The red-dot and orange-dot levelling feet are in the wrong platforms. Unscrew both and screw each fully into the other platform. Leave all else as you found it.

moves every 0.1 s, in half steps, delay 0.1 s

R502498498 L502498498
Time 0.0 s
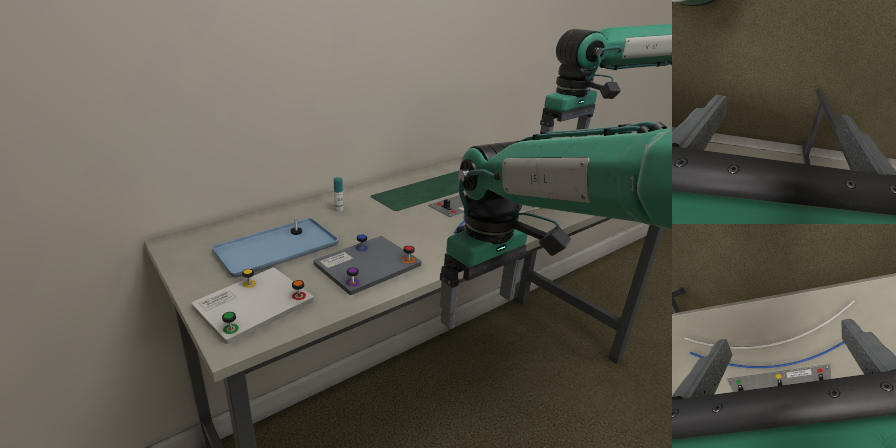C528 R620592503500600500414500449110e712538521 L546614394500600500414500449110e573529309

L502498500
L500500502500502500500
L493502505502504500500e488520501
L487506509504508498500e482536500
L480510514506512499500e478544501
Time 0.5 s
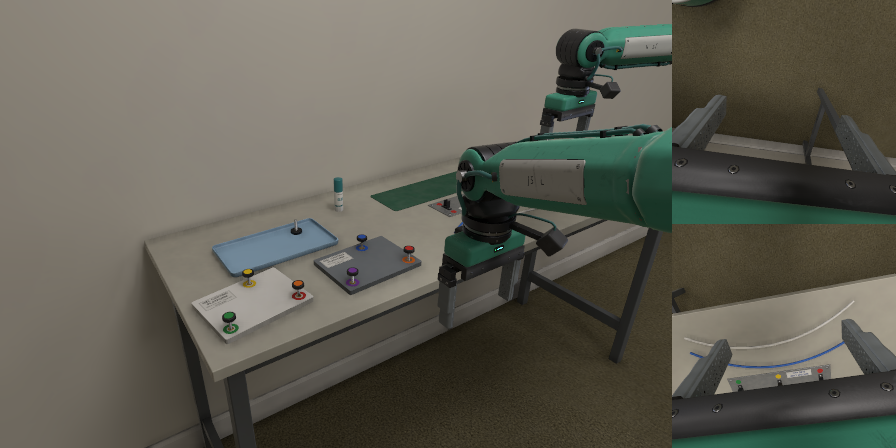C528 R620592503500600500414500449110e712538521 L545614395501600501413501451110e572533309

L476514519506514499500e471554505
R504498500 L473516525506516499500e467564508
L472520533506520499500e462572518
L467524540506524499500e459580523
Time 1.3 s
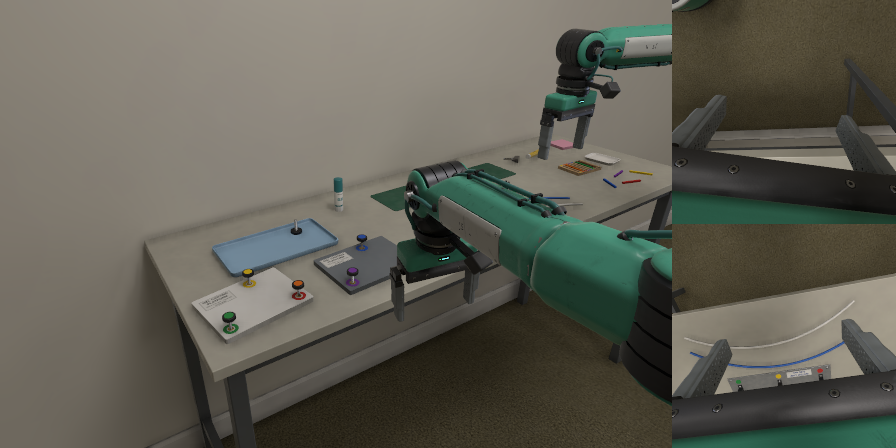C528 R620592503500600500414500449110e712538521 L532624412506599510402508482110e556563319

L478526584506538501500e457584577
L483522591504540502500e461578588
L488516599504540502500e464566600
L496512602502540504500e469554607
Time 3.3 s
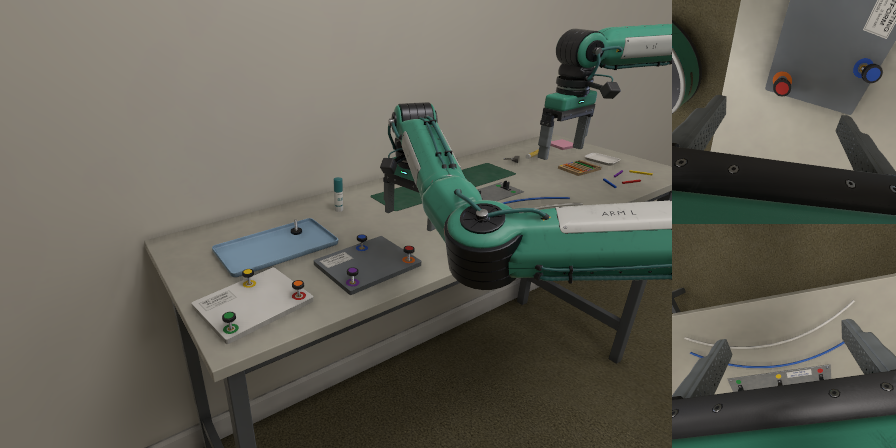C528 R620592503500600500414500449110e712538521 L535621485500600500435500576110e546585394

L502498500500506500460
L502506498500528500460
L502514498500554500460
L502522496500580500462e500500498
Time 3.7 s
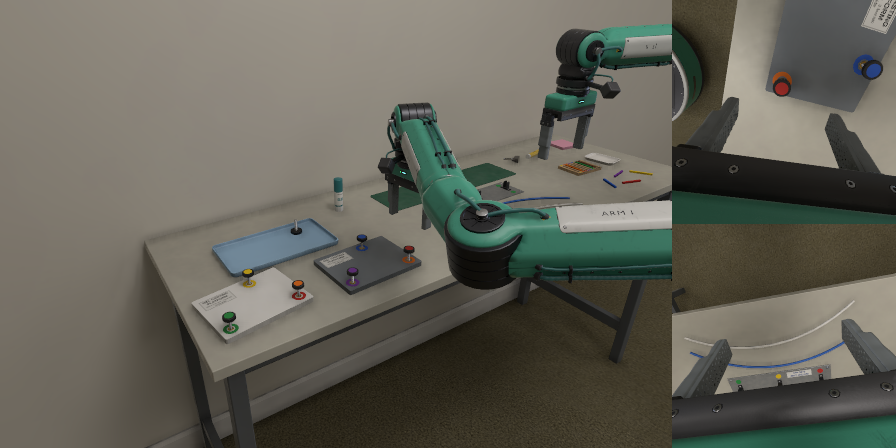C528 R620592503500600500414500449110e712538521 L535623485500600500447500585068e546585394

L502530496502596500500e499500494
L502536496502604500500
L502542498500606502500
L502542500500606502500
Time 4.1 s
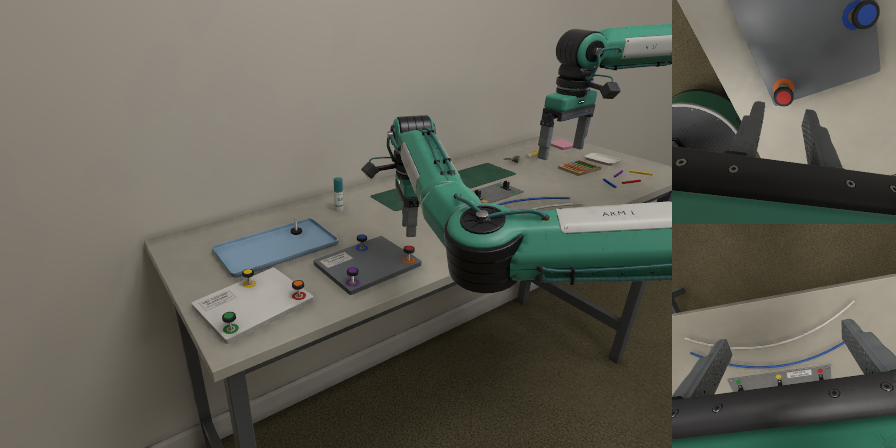C528 R620592503500600500414500449110e712538521 L535630485500600500517500599038e546586392

L502542498502606500500
L502538498502606500500
L502530498500602500495e502502504
L504522500500580500500
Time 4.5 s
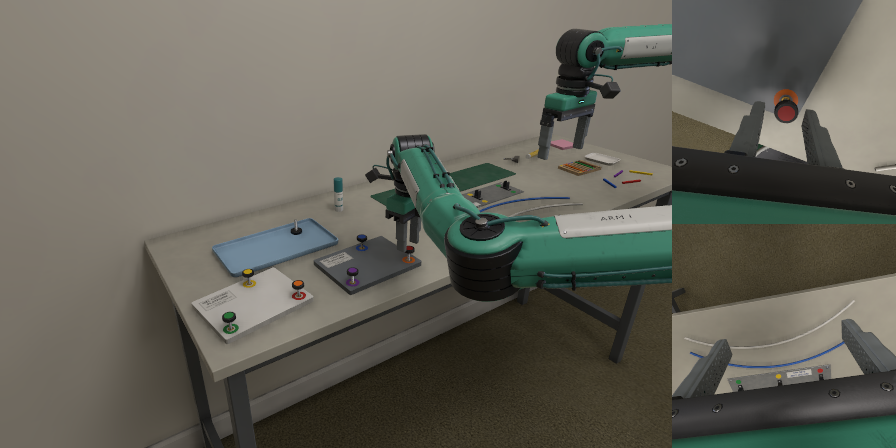C528 R620592503500600500414500449110e712538521 L535639484500600500582500558038e546588391

L504512500502554500500
L502504498500528500500
L502500498500510500500
hold
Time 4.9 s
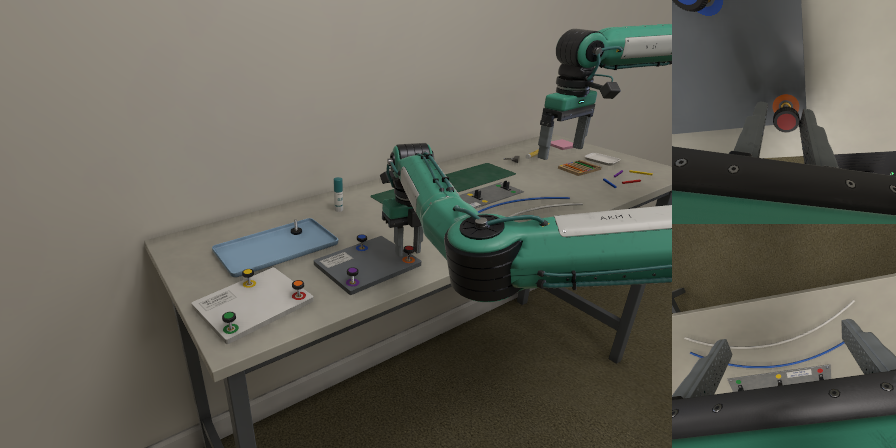C528 R620592503500600500414500449110e712538521 L535642484500600500596500527033e546588391

hold
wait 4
L504494498
hold
hold
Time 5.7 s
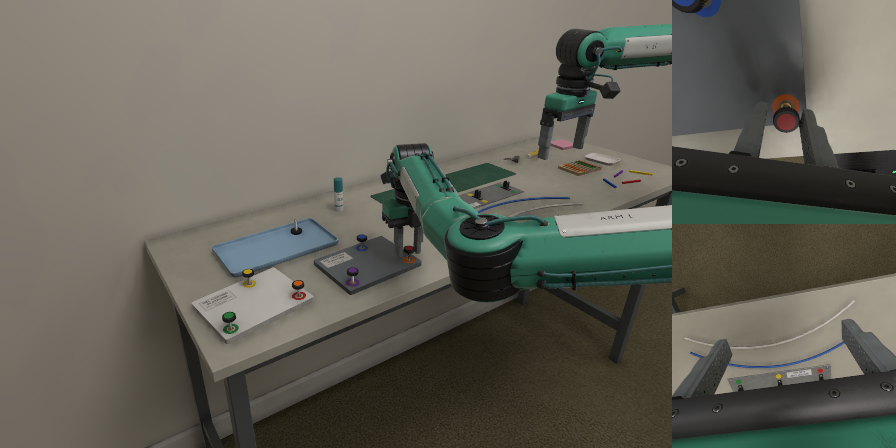C528 R620592503500600500414500449110e712538521 L535642485500600500596500526033e546588391

hold
L504500498500496500495
L506504501500484500500
L504502500500448500495
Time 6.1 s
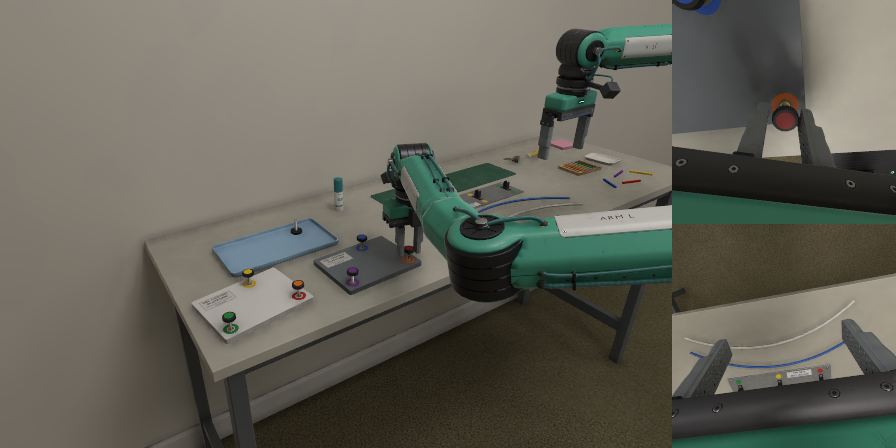C528 R620592503500600500414500449110e712538521 L536642484500600500596500529028e546588391

L504500500500410500500
L502498498500392502495
L502498498498390502500e503504506
L502498498498388500495
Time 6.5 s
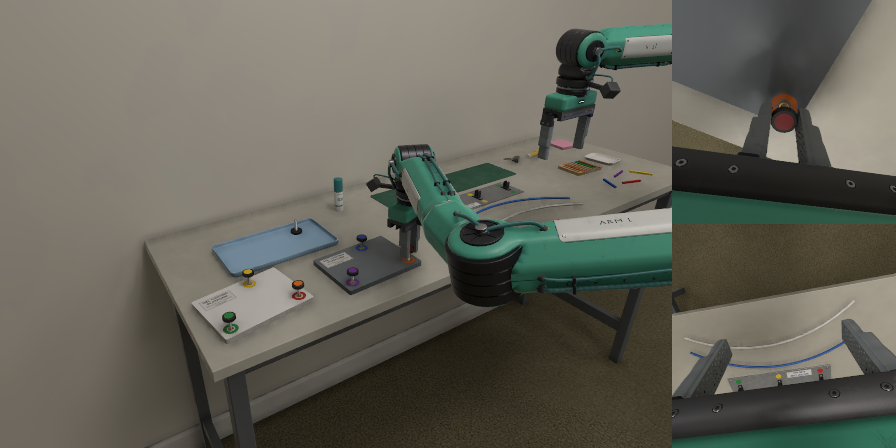C528 R620592503500600500414500449110e712538521 L536642485500600500558500581024e547590391

L502498498500388500500
L502498498500388500500
L502498498498388500504
L502498498498390500500e503506508
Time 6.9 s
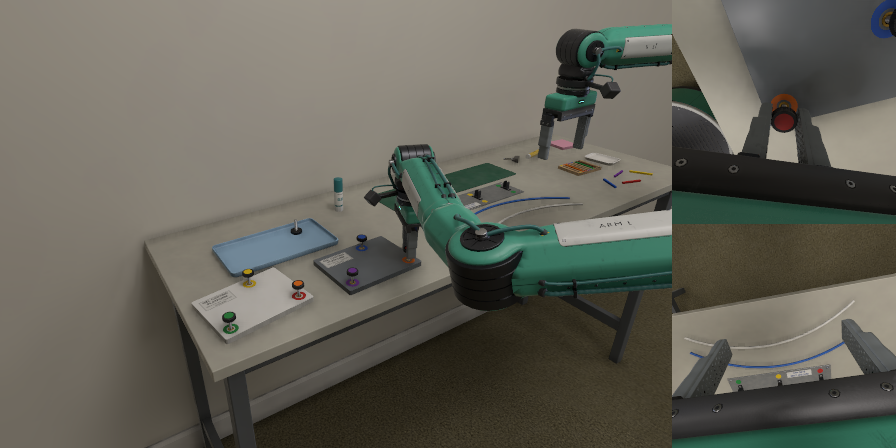C528 R620592503500600500414500449110e712538521 L536642485500600500478500598023e547592391

L502498498500390500500
L502498498498388500500
L502498498498388500500
L502498498500388500500
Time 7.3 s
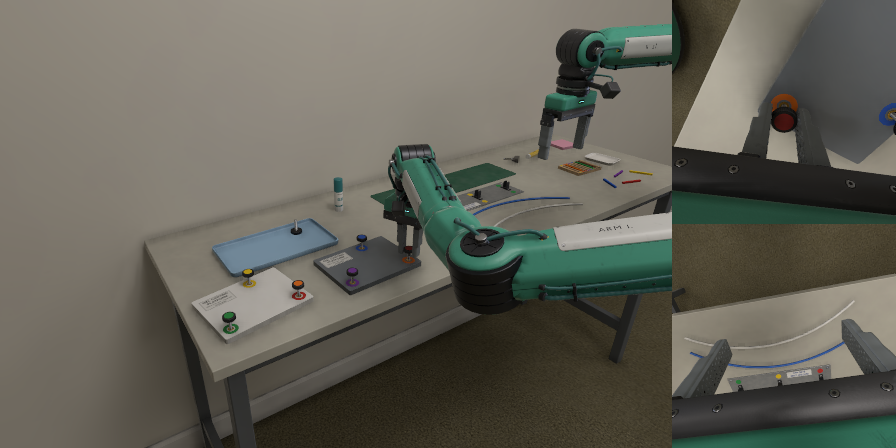C528 R620592503500600500414500449110e712538521 L536642485500600500409500541023e548594392

L504498500500388500500e505510511
L504498500500388500500
L504498500500388498500
L502498498500390498500
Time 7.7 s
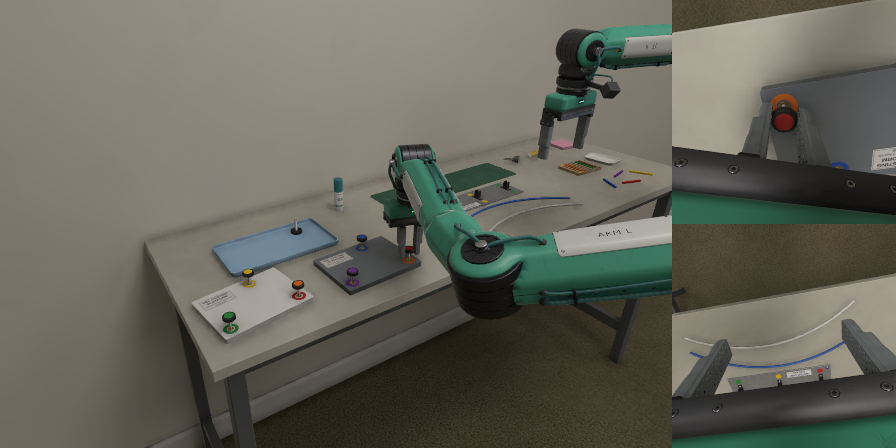C528 R620592503500600500414500449110e712538521 L536642485500600500405500469023e548596392

L502498498500390500500e505512507
L504498498500388500500
L504498500500388500500
L504498500500388500500e505510507
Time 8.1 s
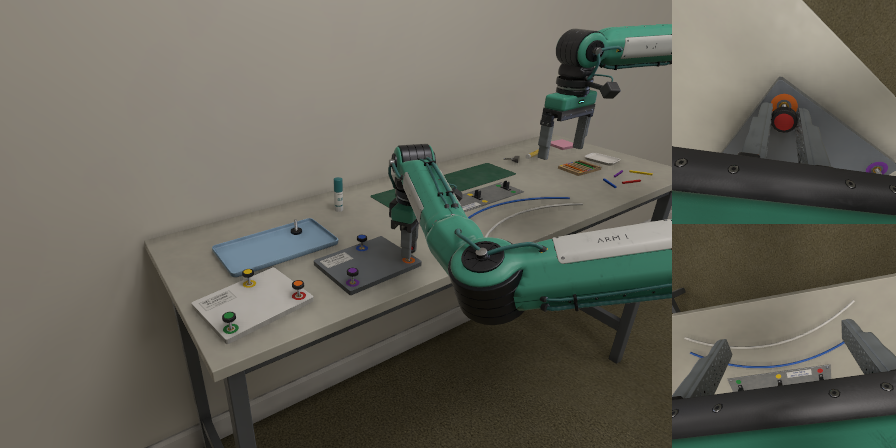C528 R620592503500600500414500449110e712538521 L536642485500600500469500405023e550600393

L502498500500388500500
L502498498500388500500
L502498498500388500500
L502498500500390500500
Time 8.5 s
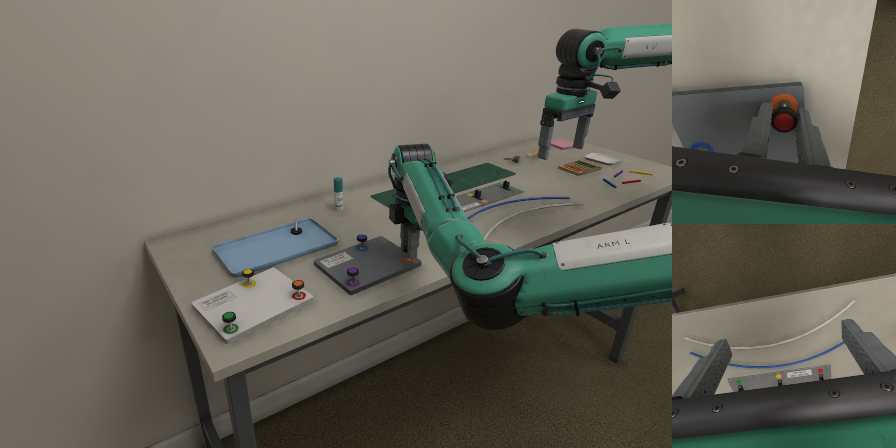C528 R620592503500600500414500449110e712538521 L536642485500600500540500408023e550601393

L502498500500388500500
L502498498500388500500e509516511
L504498498500396500500
L502498498500436500500
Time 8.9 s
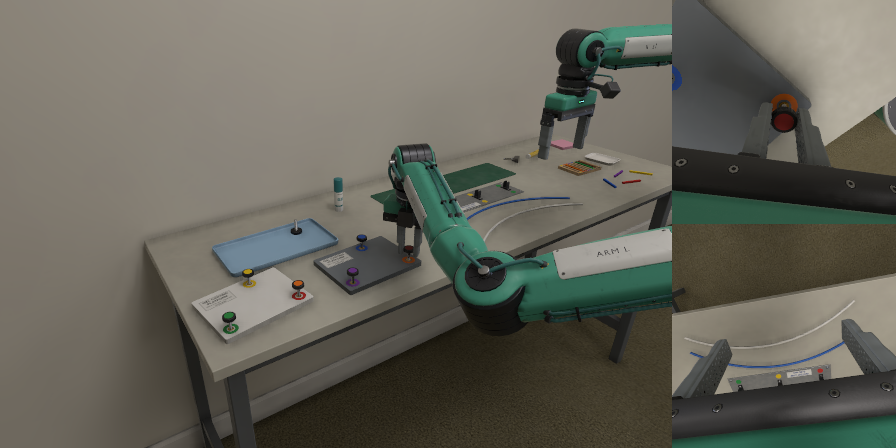C528 R620592503500600500414500449110e712538521 L536642485500600500597500476023e553606394

L502498498500478500500
L502498498500496500500
hold
hold
L502498500500504500510
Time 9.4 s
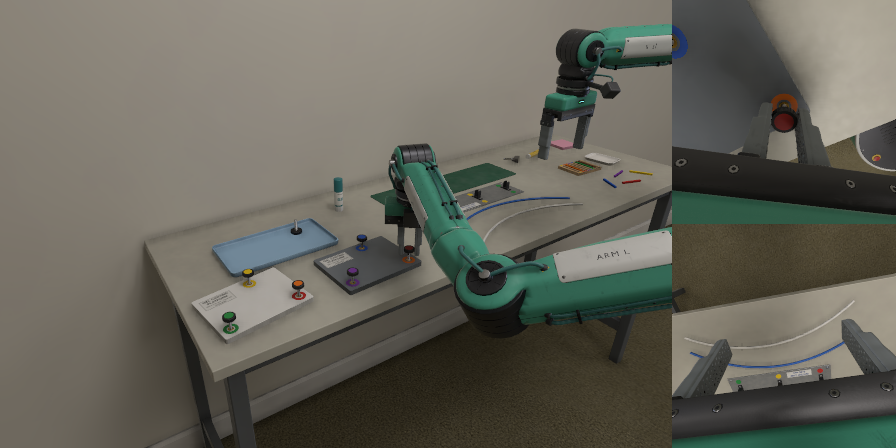C528 R620592503500600500414500449110e712538521 L536642485500600500599500486023e553607394

L502498500500516500500
L502498500500552500500
L502496500500588500500e492480501
L504496498500606500500
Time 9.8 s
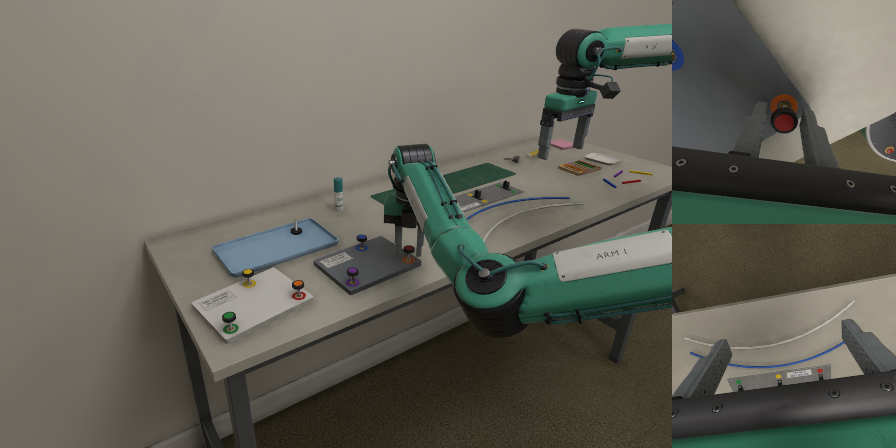C528 R620592503500600500414500449110e712538521 L536642485500600500595500469033e553606394

L504496498500610500500
L504498500500610500500
L502498500500610500500
L502496498502610500500e494484499
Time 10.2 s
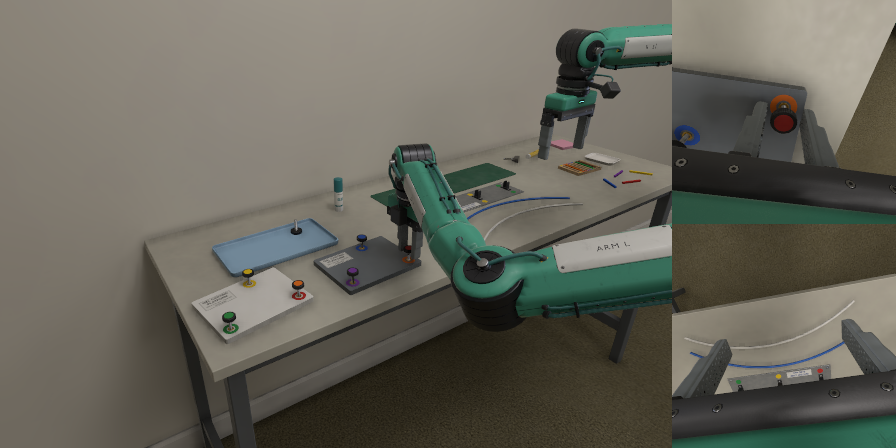C528 R620592503500600500414500449110e712538521 L536642485500600500543500410033e551602394

L502496498502610500500
L502496498500610500500
L502498500500610500500e495484505
L502498500500610500500
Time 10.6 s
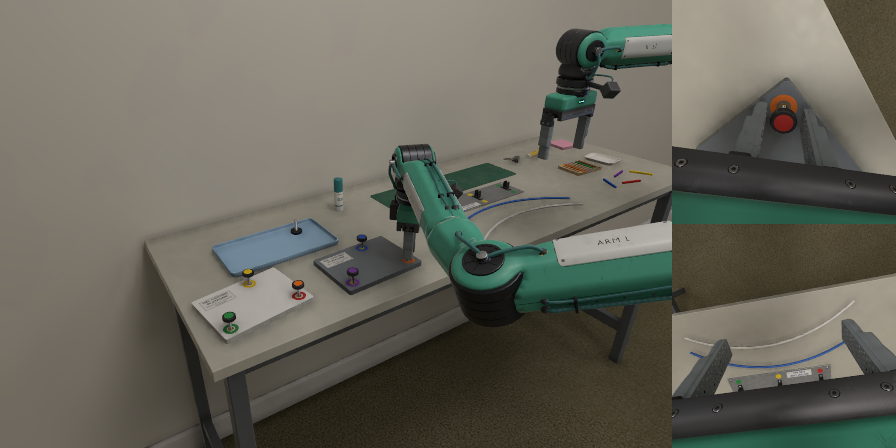C528 R620592503500600500414500449110e712538521 L536642485500600500463500407033e550599393

L502496498500612500500
L504496498500610500500
L502498498500610500500
L502498500500610500500e498486504
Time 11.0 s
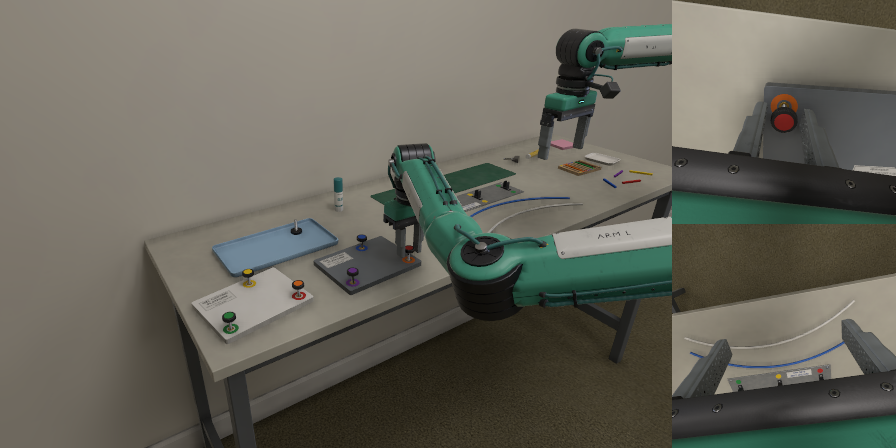C528 R620592503500600500414500449110e712538521 L536642485500600500407500464033e548596392

L502496500502610500500
L504496500502610500500
L502498498500610500500
L502498498500610502500
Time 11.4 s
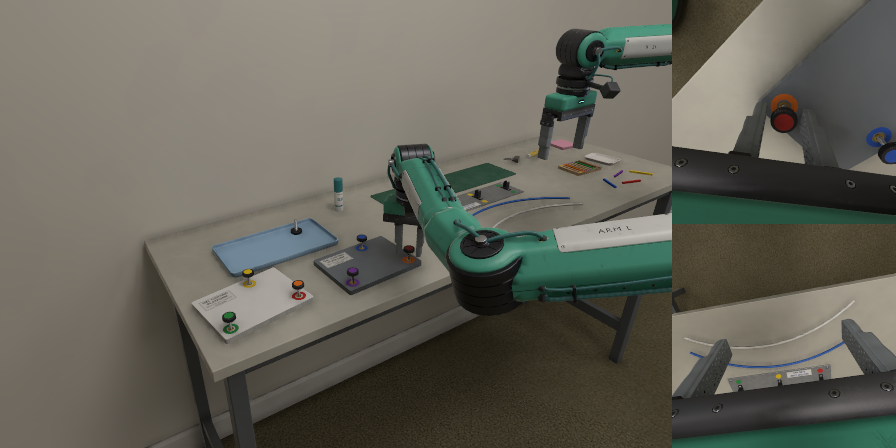C528 R620592503500600500414500449110e712538521 L536642485500600500415500553033e548594392

L502496500502610502500e498486504
L502496500500610500500
L502496498500610500500
L504498498500610500500
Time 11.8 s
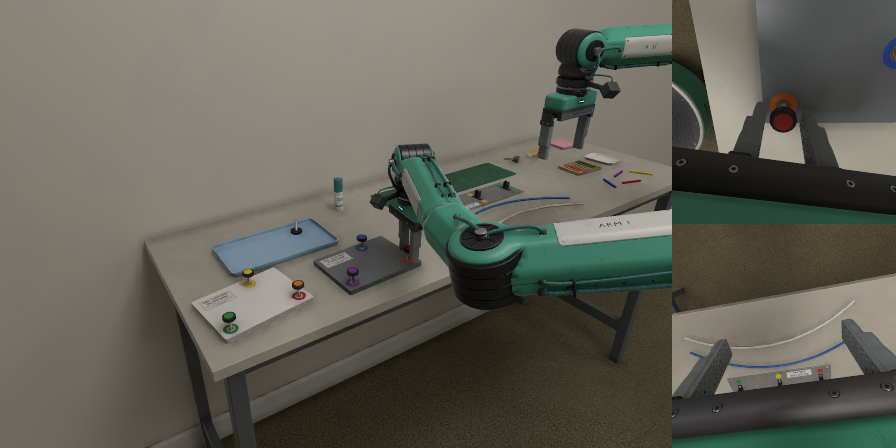C528 R620592503500600500414500449110e712538521 L536642485500600500472500596033e547591392

L502498498502610500500
L502498500502610500500e498488504
L502498498500612500500
L502496498500610500500
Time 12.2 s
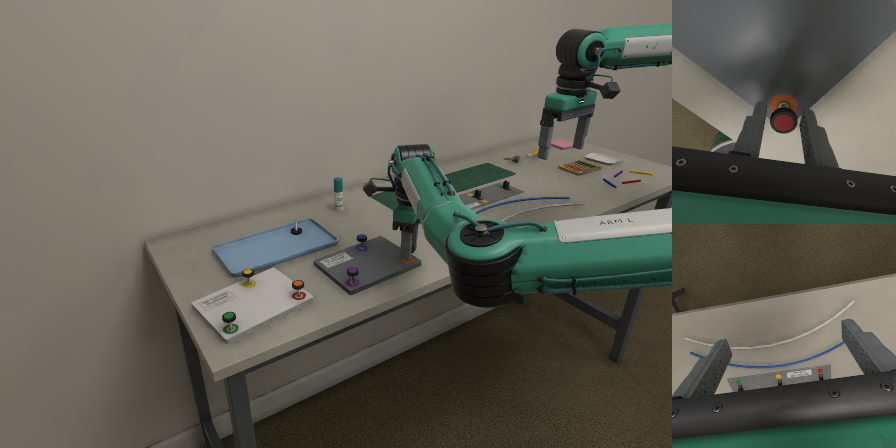C528 R620592503500600500414500449110e712538521 L536643485500600500552500586033e547590391

L504496500502602500495
L502496500502562500500
L502498498500510500495
L502498498500452500500
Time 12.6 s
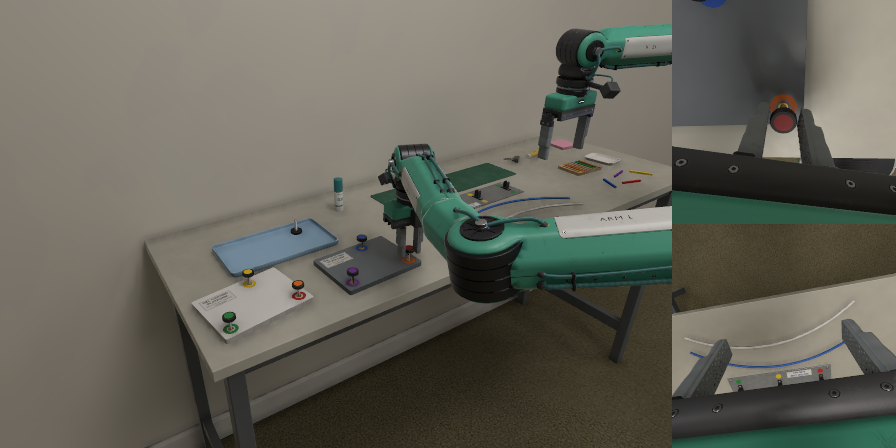C528 R620592503500600500414500449110e712538521 L536642485500600500594500534024e546589391

L504498498500410500495
L504498500498392500500e503502508
L504498500498390500495
L502498500500390500500
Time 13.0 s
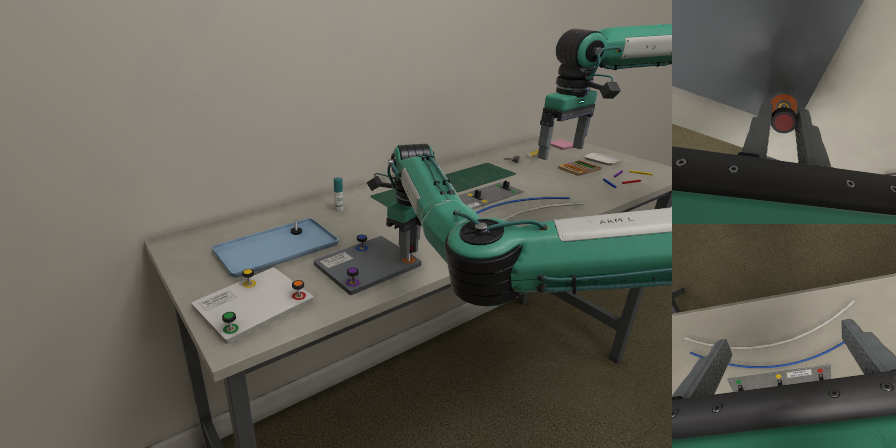C528 R620592503500600500414500449110e712538521 L536642485500600500554500584023e547589391

L502498498500390500500
L502498498498388500500
L502498498498390500500
L502498498498390500500
